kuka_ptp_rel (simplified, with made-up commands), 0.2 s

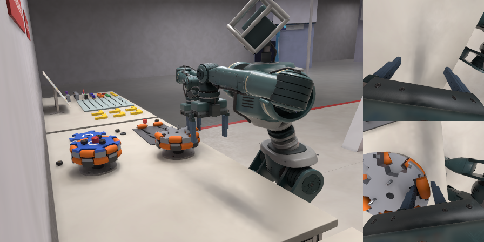R joints 95 44 -91 135 94 -89 -14, 304 -131 97, 0 0 -100, -97 -25 0, 37. L joints 114 61 -97 130 -71 94 -6, 330 219 173, 0 -1 -100, -96 -27 0, 110. Torso joints 358. Base. Camera 587 1139 480, -17 -95 -26, -98 19 -4

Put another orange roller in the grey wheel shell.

R: PTP_REL {A1 1.87, A2 1.34, A3 2.09, A4 -0.65, A5 3.36, A6 -1.71, A7 -1.58}
R: GRIP(41.5)
L: PTP_REL {A1 0.01, A2 -0.06, A3 0.00, A4 -0.02, A5 0.01, A6 0.00, A7 0.04}
